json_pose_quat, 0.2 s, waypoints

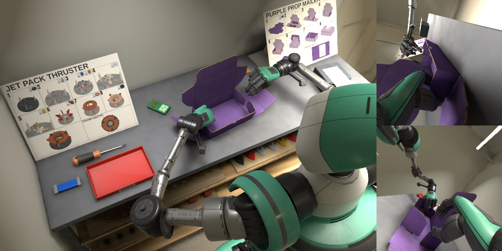R 551 -133 89, 3 73 -68, -17 68 72, 26, tips 15 26 124, 24 67 125, 6 67 125, -10 40 66, -21 39 60. L 547 104 25, 58 0 -81, -5 100 -4, 0, tips 15 -41 124, 22 -53 125, 8 -52 125, -10 -43 56, -22 -42 51. Base. Camera -149 503 1035, 55 -27 -79, -43 -90 1
{"right": {"position": [0.551, -0.133, 0.089], "rotation": [0.046, -0.072, 0.915, 0.395], "gripper": 0.026, "thumb": [0.015, 0.026, 0.124], "index": [0.024, 0.067, 0.125], "middle": [0.006, 0.067, 0.125], "ring": [-0.010, 0.040, 0.066], "little": [-0.021, 0.039, 0.060]}, "left": {"position": [0.547, 0.104, 0.025], "rotation": [0.306, -0.031, 0.951, -0.013], "gripper": 0.000, "thumb": [0.015, -0.041, 0.124], "index": [0.022, -0.053, 0.125], "middle": [0.008, -0.052, 0.125], "ring": [-0.010, -0.043, 0.056], "little": [-0.022, -0.042, 0.051]}, "base": [0.000, 0.000, 0.000]}

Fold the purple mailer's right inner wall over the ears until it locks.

{"right": {"position": [0.548, -0.112, 0.073], "rotation": [0.065, -0.058, 0.976, 0.202], "gripper": 0.027, "index": [0.024, 0.068, 0.125], "ring": [-0.011, 0.040, 0.066]}, "left": {"position": [0.547, 0.104, 0.022], "rotation": [0.303, -0.031, 0.952, -0.012], "thumb": [0.022, -0.067, 0.112], "index": [0.020, -0.039, 0.119], "middle": [0.005, -0.039, 0.117], "ring": [-0.010, -0.043, 0.055], "little": [-0.021, -0.041, 0.052]}}
